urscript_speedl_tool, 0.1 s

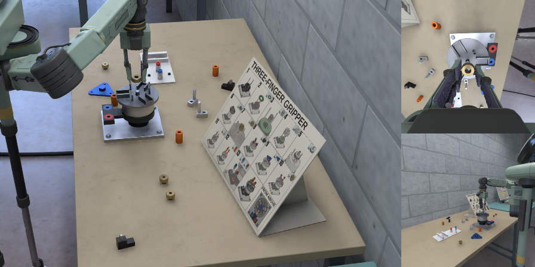R -163 954 1636, 0 100 0, -99 0 -15, 27. Base. Camera 1139, 1 58 81, 100 -3 0

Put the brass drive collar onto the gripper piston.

speedl(in_tool([-0.006, 0.001, 0.044, 0.00, 0.03, -0.05]), a=5)
rq_move(218)
set_base([0.000, 0.000, 0.00])
